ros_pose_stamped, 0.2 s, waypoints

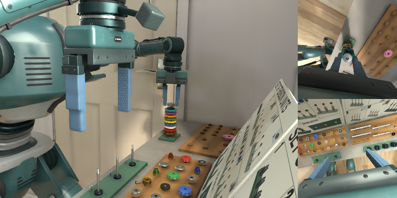R 379 -174 235, 0 0 -100, 0 -100 0, 110. L 291 393 138, -1 0 -100, 98 20 -1, 33. Base. Camera 589 -485 326, -40 90 -19, 91 41 2
right_pose: {position: {x: 0.3787, y: -0.1736, z: 0.2348}, orientation: {x: -1.000, y: 0.000, z: 0.000, w: 0.000}}
right_gripper: {position: 0.1100}
left_pose: {position: {x: 0.2914, y: 0.3931, z: 0.1385}, orientation: {x: -0.631, y: -0.776, z: 0.004, w: 0.002}}
left_gripper: {position: 0.0327}
base: {forward: 0.0000, left: 0.0000, turn_left: 0.000}

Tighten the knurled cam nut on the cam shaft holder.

right_pose: {position: {x: 0.3786, y: -0.1736, z: 0.2349}, orientation: {x: -1.000, y: 0.000, z: 0.000, w: 0.000}}
left_pose: {position: {x: 0.2913, y: 0.3932, z: 0.1384}, orientation: {x: -0.405, y: -0.914, z: 0.005, w: 0.005}}
base: {forward: -0.0001, left: 0.0000, turn_left: 0.000}
